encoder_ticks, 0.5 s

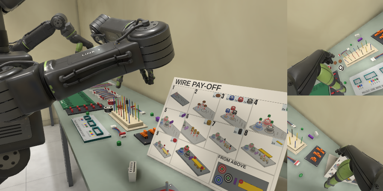R joints 106 21 -79 114 -107 100 -91, 426 -10 256, 0 0 -100, 100 0 0, 96, tips 15 -12 123, 21 106 124, 4 106 125, -13 107 122, -28 104 102. L joints 21 95 14 116 94 -86 27, 376 406 305, 0 0 -100, -100 0 0, 91, tips 15 12 123, 19 -105 124, 4 -83 122, -13 -89 122, -28 -97 106. Torso joints 356. Base. Camera 55 -793 424, 45 86 -24, 88 -47 -5
3252,2291,1147,3344,831,3189,1015,96,15,-12,123,21,106,124,4,106,125,-13,107,122,-28,104,102,2290,3132,2210,3367,3117,1064,2358,91,15,12,123,19,-105,124,4,-83,122,-13,-89,122,-28,-97,106,356,0,0,2048

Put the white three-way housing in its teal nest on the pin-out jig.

3252,2291,1147,3345,831,3189,1015,96,15,-12,123,21,106,124,4,106,125,-13,107,122,-28,104,102,2288,3135,2211,3366,3119,1067,2357,72,15,12,123,16,-106,124,6,-43,76,-10,-39,70,-22,-39,62,356,0,0,2048
